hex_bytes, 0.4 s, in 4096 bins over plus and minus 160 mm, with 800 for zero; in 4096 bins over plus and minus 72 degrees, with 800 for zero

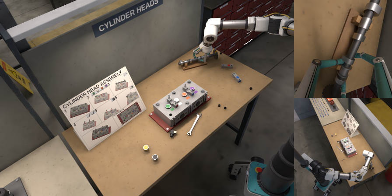R 274 1081 1281, -8 94 32, -10 -33 94, 56, tips 0 2 196, 27 19 202, -59 36 199. Base. Camera 1952, -8 75 66, 99 10 0

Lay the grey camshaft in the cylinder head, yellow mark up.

81487F67B800800800C2E800800800800800800800800800800800800
